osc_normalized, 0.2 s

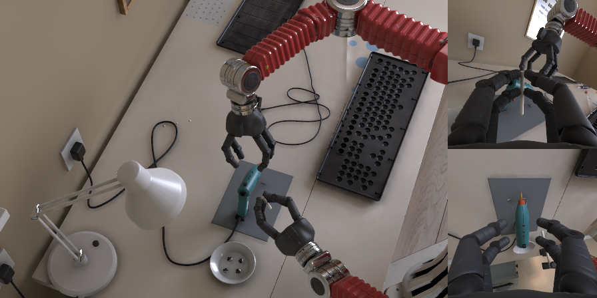R 572 -375 117, 9 38 -92, -74 64 19, 48, tips 18 -32 147, 18 32 147, -18 32 147, -18 -32 147. L 589 -250 130, 21 -98 7, -94 -18 27, 2, tips 18 9 146, 18 -10 145, -18 -9 146, -18 9 146. Camera 937 523 1671, -17 -52 -84, -92 39 -5

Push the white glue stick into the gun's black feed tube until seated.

[0.000, 0.000, 0.000, 0.000, 0.000, 0.000, 0.24, 0.000, 0.000, 0.000, 0.000, 0.000, 0.000, 0.000, 0.000, 0.000, 0.000, 0.000, 0.000, 0.103, 0.005, 0.021, -0.048, 0.174, 0.142, 1.00, 0.000, 0.000, 0.000, 0.000, 0.000, 0.000, 0.000, 0.000, 0.000, 0.000, 0.000, 0.000]
